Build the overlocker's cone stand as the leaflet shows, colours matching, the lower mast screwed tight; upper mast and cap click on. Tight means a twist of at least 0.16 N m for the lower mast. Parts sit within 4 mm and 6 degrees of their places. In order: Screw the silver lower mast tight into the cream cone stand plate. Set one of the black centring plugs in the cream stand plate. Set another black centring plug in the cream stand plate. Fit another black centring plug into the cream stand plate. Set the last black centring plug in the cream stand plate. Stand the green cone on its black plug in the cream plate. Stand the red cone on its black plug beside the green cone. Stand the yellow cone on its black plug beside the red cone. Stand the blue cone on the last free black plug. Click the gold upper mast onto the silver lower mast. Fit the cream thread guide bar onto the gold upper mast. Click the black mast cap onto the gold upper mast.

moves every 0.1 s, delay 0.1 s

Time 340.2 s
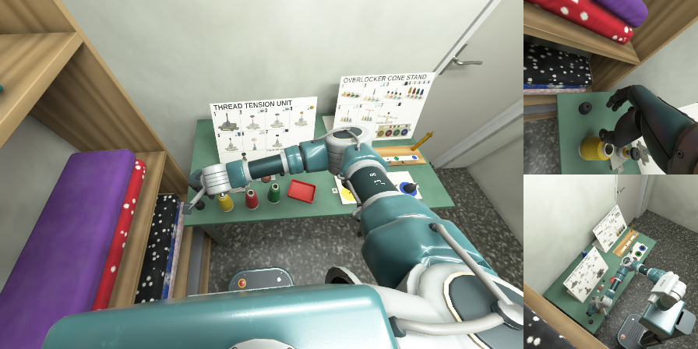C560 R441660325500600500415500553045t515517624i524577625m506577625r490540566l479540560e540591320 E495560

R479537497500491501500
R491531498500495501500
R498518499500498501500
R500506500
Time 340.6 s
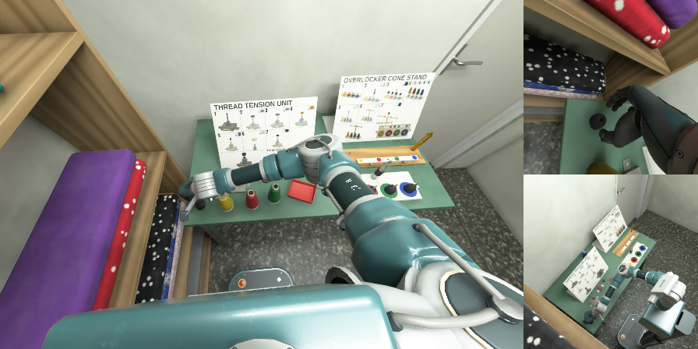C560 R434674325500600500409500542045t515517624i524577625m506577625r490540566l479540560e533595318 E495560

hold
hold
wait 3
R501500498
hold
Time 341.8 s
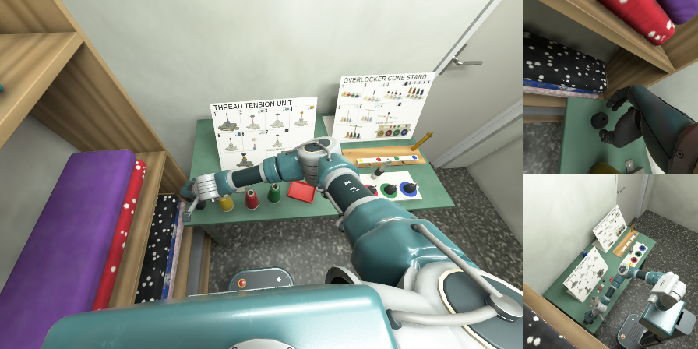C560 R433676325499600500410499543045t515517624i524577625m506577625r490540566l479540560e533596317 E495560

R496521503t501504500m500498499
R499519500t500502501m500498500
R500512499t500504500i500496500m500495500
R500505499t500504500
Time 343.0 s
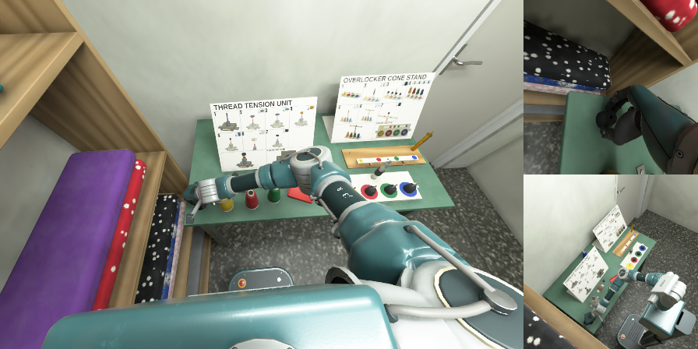C560 R433684326500600500410500543032t515524624i523571625m506571625r490540564l479540558e530600314 E495560

R501472499500504500500t500505499i500497500m500496499r500500497
R506460500500509500500t500506498i500496499m500495498r500500497l500500498
R512453500500513500500t500508498l501501498
R520452501500515500500t500509498r500500497l501501498
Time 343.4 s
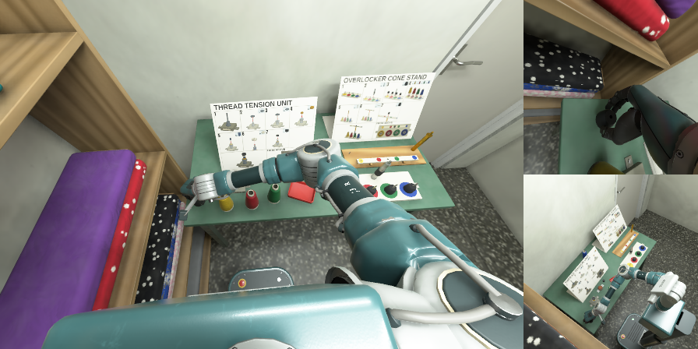C560 R435669326500600500416500554031t515523624i524570625m506570625r490540561l479540555e536595318 E495560

R528456502500516500500t500510498i500497499m500495499l501501498
R536463502500518500500t500511498i500496499m500494499r500501497l500500498
R542469503500519499500l500500498
R547476503500520499500l500500498e537497496
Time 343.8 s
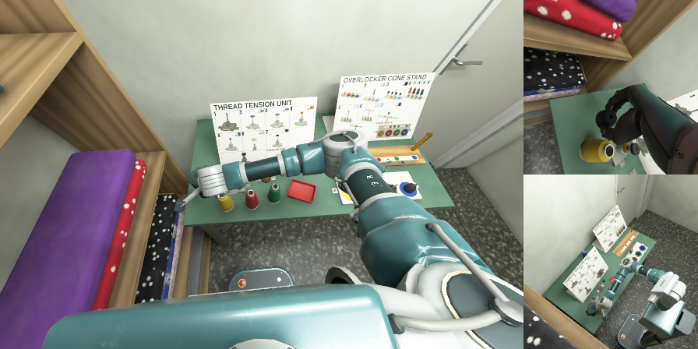C560 R450652328499600500432499574031t515524624i524570625m506570626r491541558l479541553e550590320 E495560

R549481503500520499500r499501498l500501498
R551486502500521499500
R552489503500522499500
R552493503499523499500r500502499
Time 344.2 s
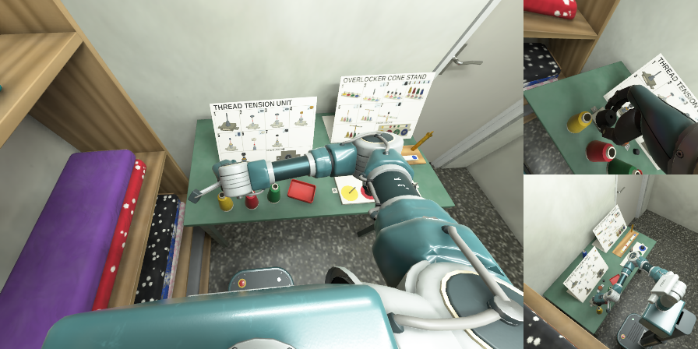C560 R472645329499600501459499591031t515524624i524570625m506570626r490541556l478542551e566589316 E495560

R552495504500523499500
R553498504500524499500
R553500503500524499500
R553501503500524499500
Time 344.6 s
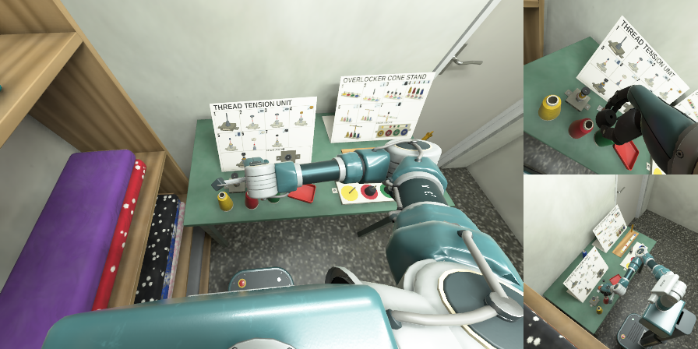C560 R495643332499600501493499600031t515524624i524570625m506570626r490543556l478542551e580588309 E495560

R552502503500524500500
R552503503500524500500
R552503503500523499500
R552504503500523499500
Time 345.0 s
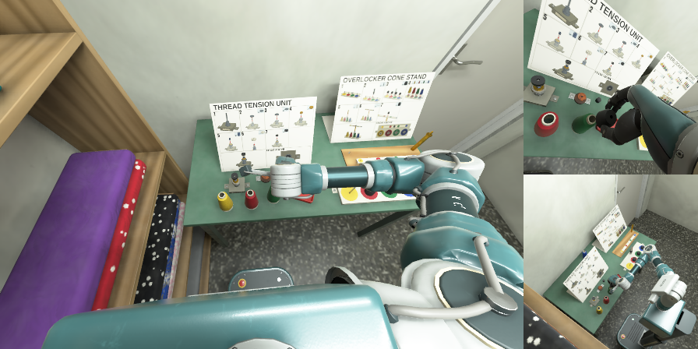C560 R518645334499600501528500596031t515524624i524570625m506570626r490543556l478542551e594586300 E495560

R552504504500523499500
R552505504500523499500
R552505503500522499500
R552506503500521500500
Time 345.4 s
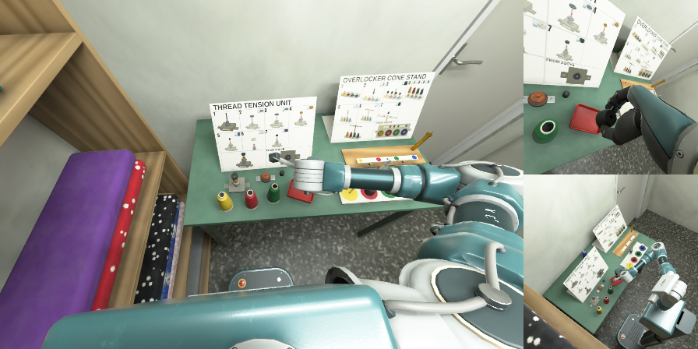C560 R541647336500600501559500581031t515524624i524570625m506570626r490543556l478542551e604581290 E495560

R552506503500521500500
R552507504500520499500
R551508503500519499500
R551509503500518500500
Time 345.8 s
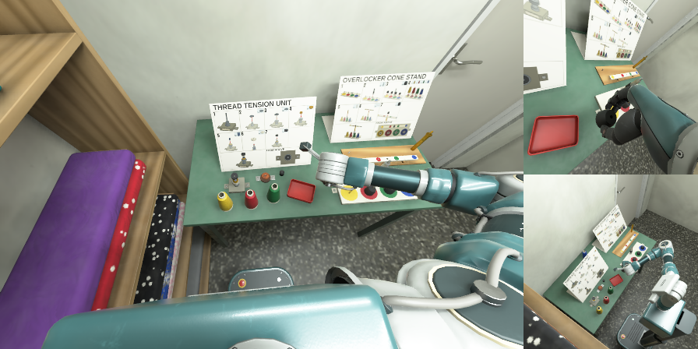C560 R564650338500600500580500560031t515524624i524570625m506570626r490543556l478542551e611576281 E495560

R550511503500517500500
R549515503500516499500
R545518503501514499500
R532519502501509500500
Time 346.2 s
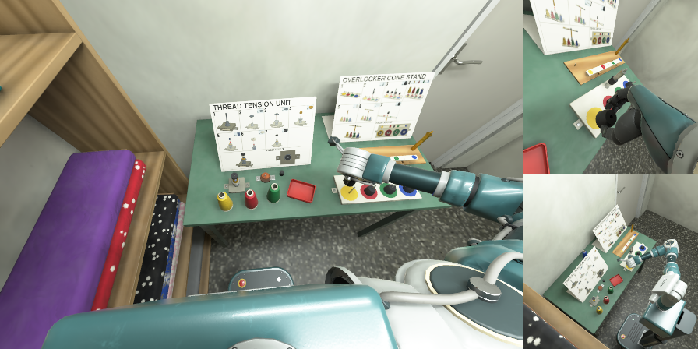C560 R585657340500600501592500539031t515524624i524570625m506570626r490543556l478542551e614573276 E495560

R519518500500505500500
R508511499500503499500
R501504499
Rt501510498i499495499m500493497
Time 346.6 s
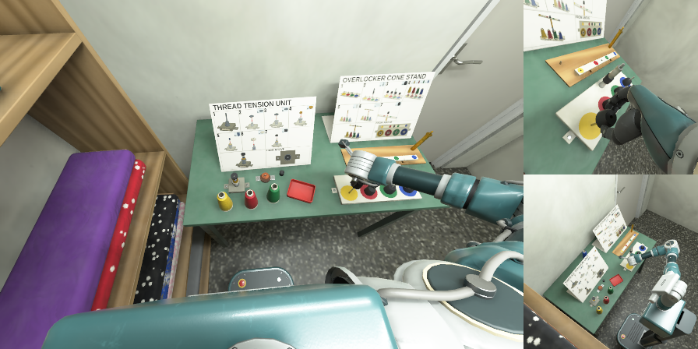C560 R590662340500600501594500534031t515524624i524570625m506570626r490543556l478542551e614575275 E495560

hold
hold
hold
hold
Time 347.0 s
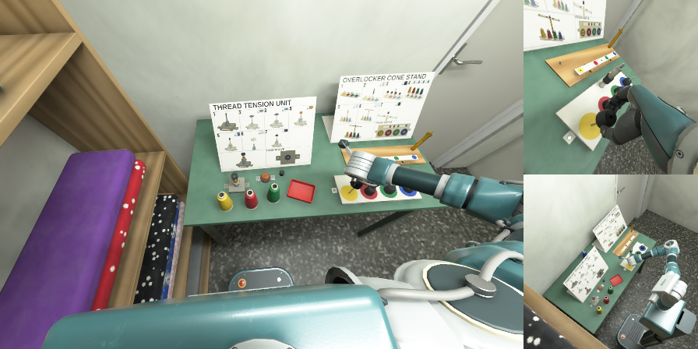C560 R590663340500600501594500534031t516524624i524570625m506569625r490543556l478542551e614575275 E495560

R498498499
hold
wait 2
R500504498
R500508497
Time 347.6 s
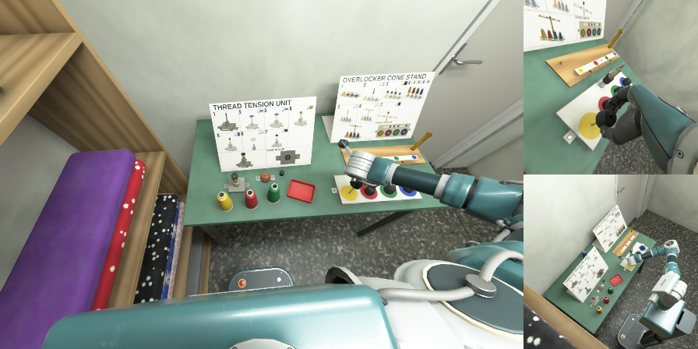C560 R590662340500600501594500534031t516524624i524570625m506569625r490543556l478542551e614575276 E495560

R500512497
R499514498
R499520499
R499524499
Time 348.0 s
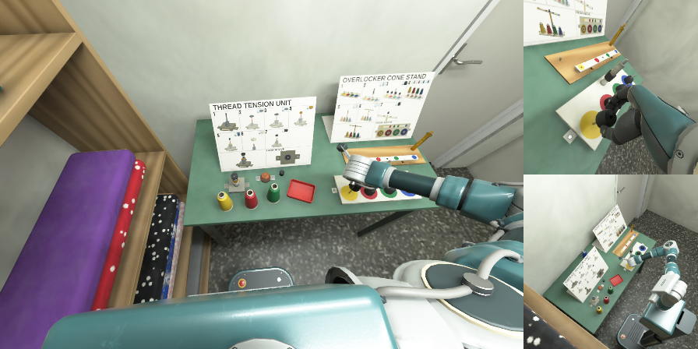C560 R590668340500600501594500534031t516524624i524570625m506569625r490543556l478542551e613578277 E495560

R499524499
R499521499
R499516499
R499510499
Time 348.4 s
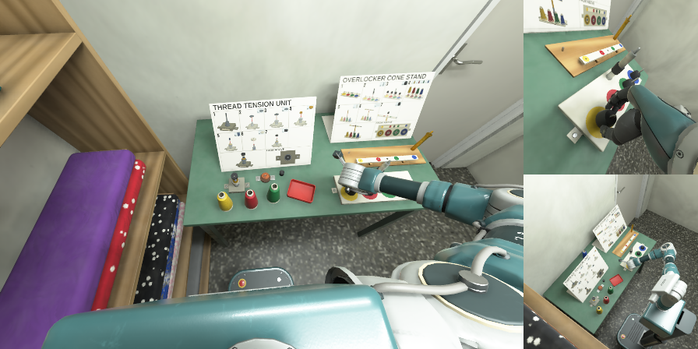C560 R590679340500600500594500534031t516524624i524570625m506569625r490543556l478542551e610583278 E495560

R499505499
hold
hold
R499499499
